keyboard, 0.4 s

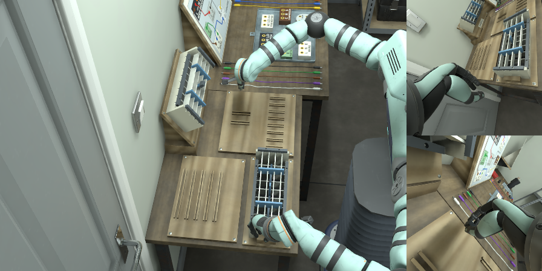R 56 1452 1467, -1 100 3, -3 -3 100, 8, tips 13 29 104, 18 49 105, 2 49 105. L 85 1335 752, 0 100 0, 67 0 -74, 14, tips 13 -26 104, 18 -53 106, 3 -53 106. Base. Camera 1523, -5 76 64, 100 6 0

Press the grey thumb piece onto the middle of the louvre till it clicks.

R> d10 r47 s64 q11 x8
